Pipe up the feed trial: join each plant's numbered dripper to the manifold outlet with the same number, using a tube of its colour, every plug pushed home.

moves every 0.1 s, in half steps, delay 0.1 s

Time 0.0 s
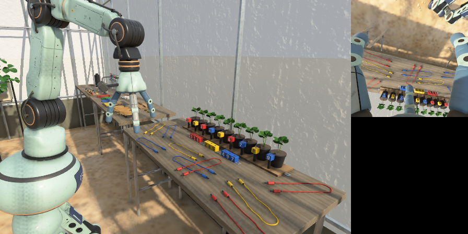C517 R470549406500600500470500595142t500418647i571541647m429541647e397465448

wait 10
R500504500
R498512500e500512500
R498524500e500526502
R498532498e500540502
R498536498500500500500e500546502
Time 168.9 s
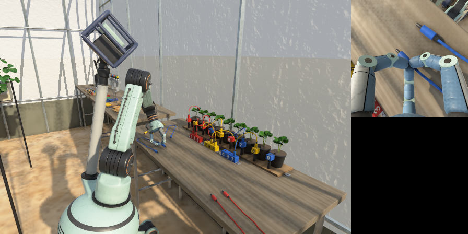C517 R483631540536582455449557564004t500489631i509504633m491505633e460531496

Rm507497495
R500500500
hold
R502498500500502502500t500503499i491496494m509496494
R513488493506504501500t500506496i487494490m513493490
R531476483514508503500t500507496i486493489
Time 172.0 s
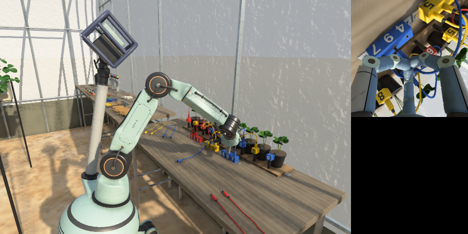C517 R575618507523569569527427563000t500493630i508503634m492503634e486531465

hold
R498506502507500493500
R498512504515500489500
R502510504511500493500
R504508504
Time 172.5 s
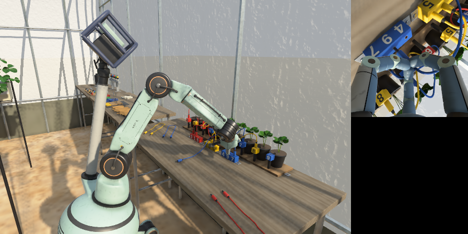C517 R575619508527563573523422558000t500493630i508503634m492503634e486532465

R504506504
R506506503
R506506503
R506506503
R502506502
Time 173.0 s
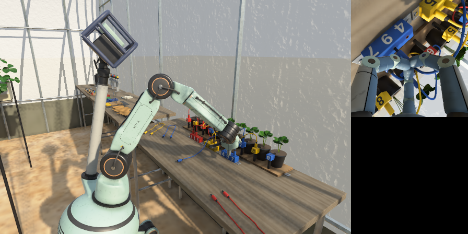C517 R577620509527562574523422558000t500493630i508503634m492503634e488533465

R500506500
R498508500
R498510500
hold
hold
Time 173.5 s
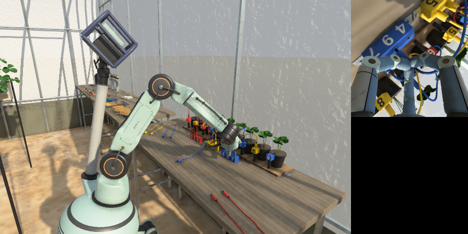C517 R576621509527562574523422558000t500494630i508503634m492504634e489533465

hold
R500514500
R500520500
R500522500
R498524500
R500528500t500515488i472485471m527485471
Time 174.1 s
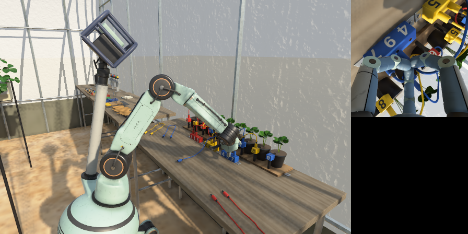C517 R576623509527562574522421558000t500495630i508504634m492504634e489534465

R500532500
R500534502
R500534502
Ri472483470
Rm528482471
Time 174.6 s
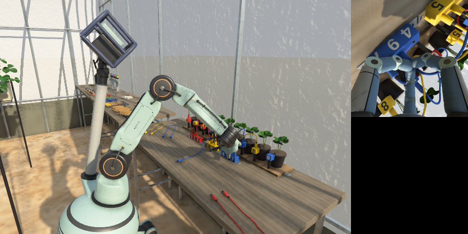C517 R576624508527561574522421557000t500498630i509507634m491507634e490534465

R501522506
R501512506
R500502504
R500494504
R500494504
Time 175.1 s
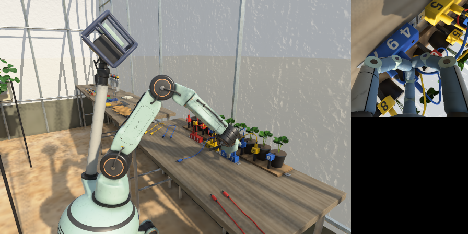C517 R576624508527562574523422558000t500496630i508504635m492505635e490534465

R500496502t500515487
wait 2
R500504500t500514488i474487473m525487473
R500508500t500503495i486494485m513494485
R500504500t500491500i502503495m498502495
R500498500t500486502i508506498m492506498
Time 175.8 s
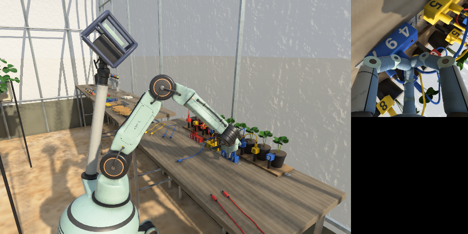C517 R576624509527562574523422558000t500495631i508503635m492504635e490534465

R495482490i510507499m491507499
R488468481498496500500t500490503i509507501m490506501
R470464478490480503500t500497501i504503501m492504501
R450466480482462506500i500500501m498501500
R439480487477450508500t500501500m501499501
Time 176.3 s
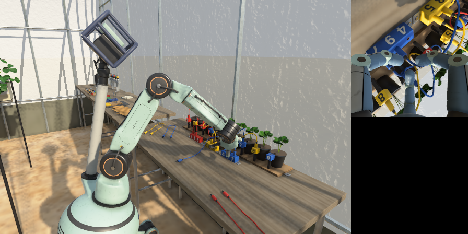C517 R573618506522565573520424562025t500480633i518510632m482511632e486532464

R437494495473444508500i499499500m503498500
R438506503473442508500
R436512507473442510500
R437514509473442510500
R437514511473442508500
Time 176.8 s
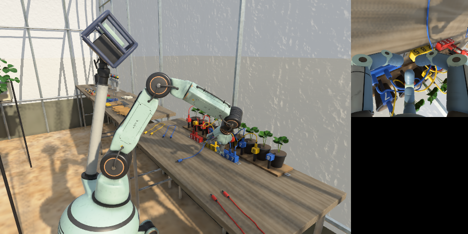C517 R555617504483581556489442580023t500480633i517510633m483510632e486532466

R437514511473442508500
R439514511473444508500
R437516511473444508500
R435516512473442508500
R435518510473444510500
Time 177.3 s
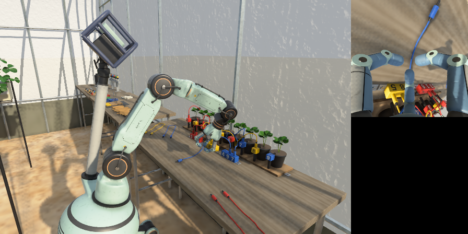C517 R537621506456588517449460576022t500480633i517510633m484510632e487534474

R432522508473446510500
R430528506475448508500
R434534502476452506500
R451532496484470505500
R473526492494488503500
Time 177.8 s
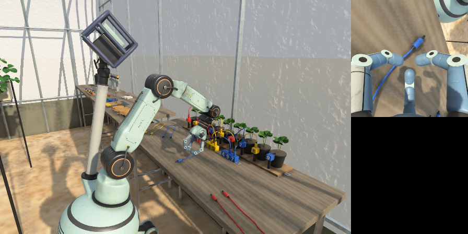C517 R518628507452583472419471551022t500480633i517510633m484510632e484535483

R490514495
R496504498
hold
hold
R500502498
R498504496
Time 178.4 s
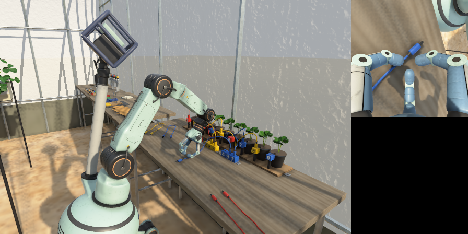C517 R515632506453582467417471547022t500480633i517510633m484510632e484535484

R494506495
R494506495
R494506495
R495506494
R494506495
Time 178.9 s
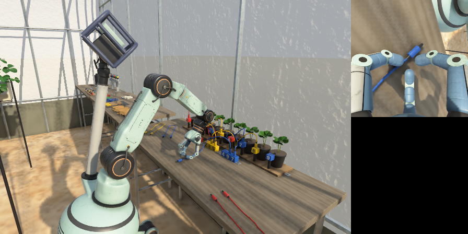C517 R513633504453582467417471548022t500480633i517510633m484510632e483535483

R494506495
R494506495
R495506494
R494506495
R494504495
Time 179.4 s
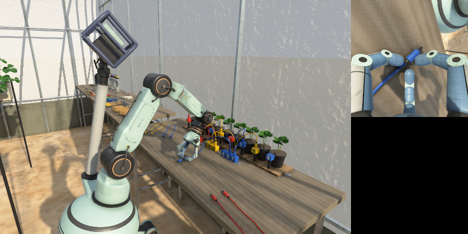C517 R512635503453582467417471548022t500480633i517510633m484510632e483534483

R496506496
R500510498502500500500
R500510500
R500510500
R500500500
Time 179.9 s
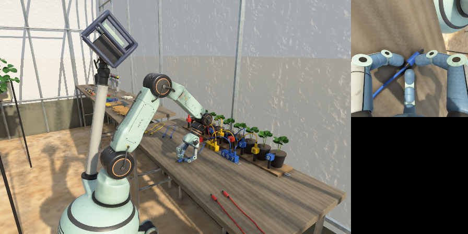C517 R511637502453582468417471547022t500481633i517510633m484510632e483534483

hold
hold
hold
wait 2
R500502500498498500500t500504500i496498500m504498500
Ri495497500
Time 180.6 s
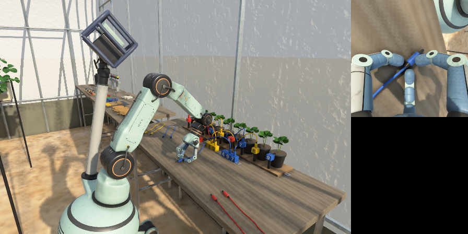C517 R511637502453582468417471547022t500481633i517510633m484510632e483534483

R498504500t500504500m504498500
R498504500t500504500i495497500m504497500
Rt500504500i495497500m504497500
Rt500504500i499500500m504497500
R500504500t500505500m501500500
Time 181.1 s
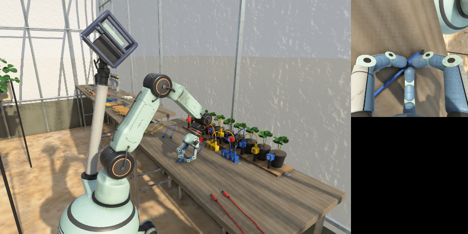C517 R511637502454582466416472547010t500487633i512506633m489506633e483535483

R500504500t500505500m500500499
R500494500t500505500
R500484500t500500499i497499498m502498498
R500476500t500502498i495497497m506496497
R500474500t500502497i495497497
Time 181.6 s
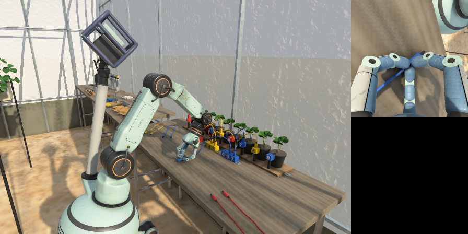C517 R511636502453582466416472547007t500492633i511507633m489507633e482534483

R500472500i497498498
R500474500t500504497i497498498m506496496
R500486500t500505497i496498498m507496496
R500496500i497498499
hold
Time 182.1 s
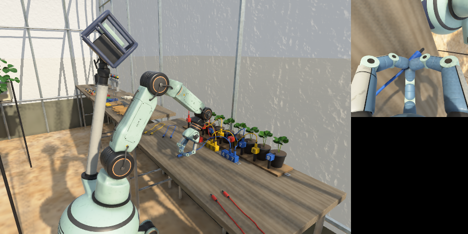C517 R511629502454582467416472547002t500491633i506504629m491506633e480532481

Rt500505497m506495495
R502496500t500507496i496497498m508494494
R508480497502500496500t500510493i492495494m512492490
R518460494505502490500m513491490
R531436491508506481500t500511492i491494493m514490489
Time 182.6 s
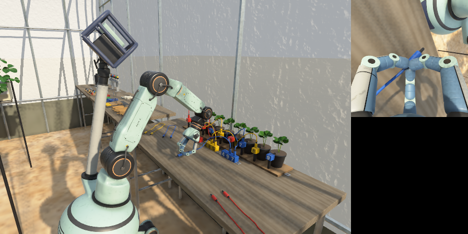C517 R512627502454583467416472547001t500492633i505504630m492507633e479531480

R547418488512508473500m514490488
R553414485515508469500t500512491i490494492m515489487
R555414483515508467500i489493491m515489486
R559418483515510467500t500513490i489493490m516488485
R565422482515510465500i488492490
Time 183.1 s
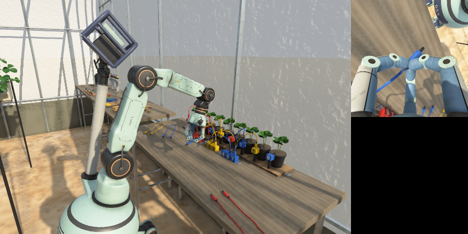C517 R524607499475595480414488550001t500492633i505504630m492507633e467524471

R573432480515510465500t500514489i488492489m517488484
R580446477517510462500i487492488m518487483
R588464476517510462500t500515488m518487482
R594480476515510463500i486491487m519487482
R598492475515510463500t500516487i485491486m520486480
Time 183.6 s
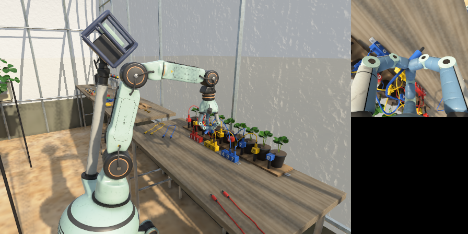C517 R546590493507600496419508558000t500492633i505504630m492507634e460522466

R598500473515510465500
R598504473515508465500t500517486i484490485m521486479
R600506473515508465500i484490484m521485478
R598508475515510465500t500518485i483489483m522485477
R598512475517510464500
